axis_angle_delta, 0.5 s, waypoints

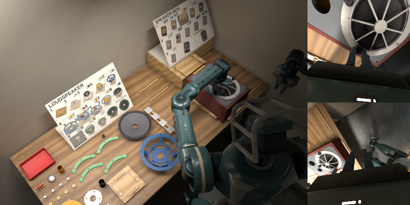R 409 -272 313, -1 -1 -100, -92 -40 1, 26. L 540 -17 164, 0 -1 -100, -54 -84 0, 17. Base. Camera -392 448 1430, 58 -8 -81, -14 -99 0

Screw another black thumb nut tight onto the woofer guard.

right position: 0.0 0.0 0.0
left position: 0.0 0.0 0.0; gripper: 3.2
base: 0.0 0.0 0.0
